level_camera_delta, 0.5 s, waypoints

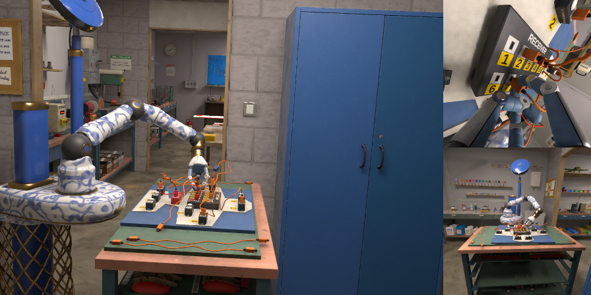R -77 465 1824, 10 74 -67, -10 -66 -74, 21, tips 0 27 100, 14 2 147, -14 3 147. Base. Camera 555, 1 15 99, 100 -4 0

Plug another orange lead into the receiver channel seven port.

R501516501500500500485t500500500i485498494m515497494
